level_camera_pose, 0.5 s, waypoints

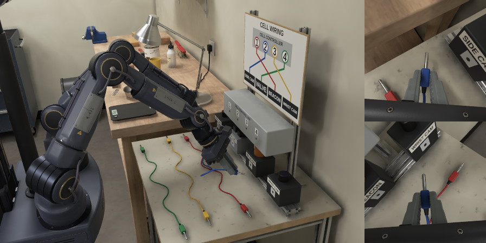R 132 686 998, 55 83 -9, -42 19 -89, 14. L 42 745 1423, 26 82 50, 93 -6 -37, 14. Base. Camera 801, -2 45 89, 100 5 0
R533671500555583491458519411014 L511686606526582550593494463014 B500500500

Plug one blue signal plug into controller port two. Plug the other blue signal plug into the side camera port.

R525661517556583508485520403000 L509684604539583541574498433000
